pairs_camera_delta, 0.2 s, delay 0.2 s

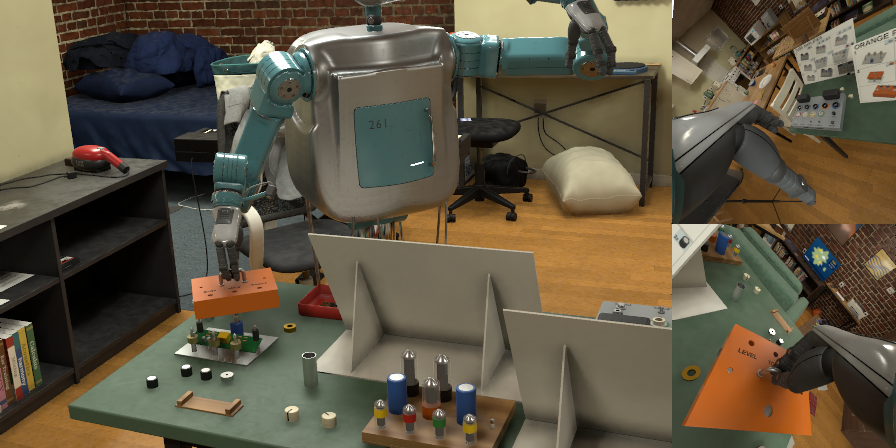R -213 103 1888, 6 95 31, -17 32 -93, 0, tips 15 41 124, 24 49 125, 7 51 125. L 533 -336 1952, 6 95 31, -41 -26 88, 96, tips 15 12 123, 21 -106 124, 4 -106 125. Base. Camera 807, -6 -95 -31

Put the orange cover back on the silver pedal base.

R: position x=-14 y=+14 z=-50 rotation rx=+1.4 ry=+28.2 rz=+9.6 grip=+1 thumb thumb_x=+4 thumb_y=+13 thumb_z=-5 index index_x=-3 index_y=-8 index_z=-3 middle middle_x=+0 middle_y=-3 middle_z=-2 | L: position x=+0 y=+0 z=+0 | base forward=+0 left=+0 turn_left=+0.0
